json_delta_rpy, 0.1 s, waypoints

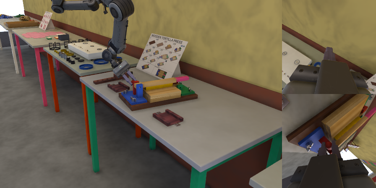R 263 -423 918, 39 -66 -65, 82 -7 56, 21. L 535 409 1261, 80 43 -42, 48 -88 0, 0. Base. Camera -356 -1653 1407, 44 81 -38, 88 -48 0

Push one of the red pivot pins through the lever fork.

{"right": {"position": {"x": -1.7, "y": -12.1, "z": 0.0}, "rotation": {"roll": -0.1, "pitch": 0.0, "yaw": -0.9}, "grip": 0.00}, "left": {"position": {"x": 0.6, "y": -0.4, "z": 0.6}}, "base": {"forward": -0.1, "left": -0.2, "turn_left": 0.0}}
